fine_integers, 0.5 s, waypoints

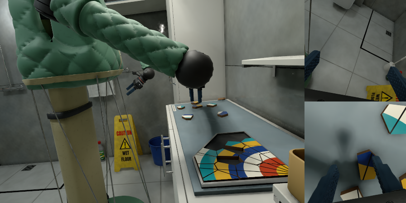R 556 205 67, 0 0 -100, -65 76 0, 55. L 64 433 122, -82 -14 -55, -29 94 20, 110. Camera 515 -877 305, -20 96 -20, 98 18 -11
55622,20550,6720,10868,-29423,41,5497,6427,43349,12194,4361,-21078,-435,11000

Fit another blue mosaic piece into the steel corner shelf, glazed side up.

55293,23434,5068,9657,-29915,-37,5497,6478,43323,12196,4361,-21093,-454,11000
